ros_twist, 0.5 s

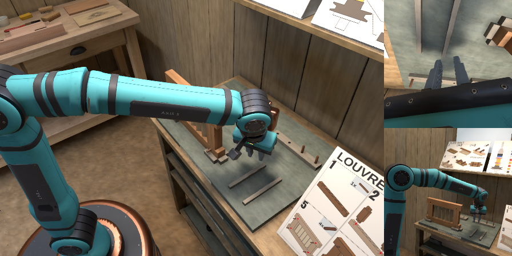R 651 -268 116, 23 9 -97, -44 90 -2, 24. Base. Camera 246 -649 771, 33 64 -70, 84 -54 -9

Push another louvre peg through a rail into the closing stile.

twist: {linear: {x: 0.245, y: -0.053, z: -0.008}, angular: {x: -0.76, y: 0.91, z: 0.66}}
gripper: {position: 0.024}
cmd_vel: {linear: {x: 0.000, y: 0.000}, angular: {z: 0.000}}
